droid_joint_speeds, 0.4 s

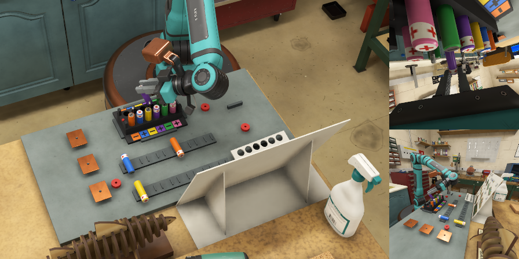R joints 7 4 106 -55 104 121, 564 -245 123, -51 -74 -44, 82 -57 0, 18. Base. Camera 1774 -478 1411, -61 20 -77, 26 96 5

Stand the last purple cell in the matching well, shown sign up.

[-0.01, 0.01, 0.02, 0.07, -0.05, 0.04, 0.86, 0.000, 0.000, 0.000]
